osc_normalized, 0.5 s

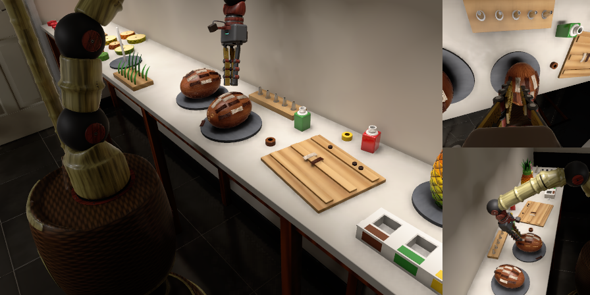R 540 150 996, -27 -29 -92, 15 -95 26, 18. Base. Camera 48 -921 1510, 30 77 -55, 90 -43 -11

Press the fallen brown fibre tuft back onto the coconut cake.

[-0.023, 0.086, -0.088, -0.264, -0.044, -0.012, 0.73, 0.000, 0.000, 0.000]
